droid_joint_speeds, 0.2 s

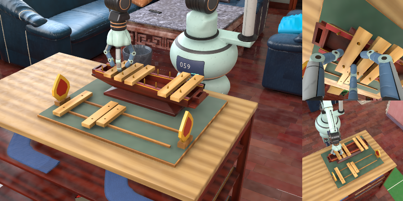R joints 12 26 100 1 46 -103, 482 -107 128, 0 -1 -100, 0 100 -1, 45, tips 0 -34 146, 23 17 144, -23 17 145. Torso joints 289. Base. Camera 1544 682 711, -75 -45 -49, -52 85 1

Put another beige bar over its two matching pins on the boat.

[0.01, 0.01, -0.34, -0.01, 0.34, 0.00, 0.42, 0.000, -0.080, 0.004, 0.083, 0.037, 0.008, -0.085, 0.039, 0.008, 0.000, 0.000, 0.000, 0.00]
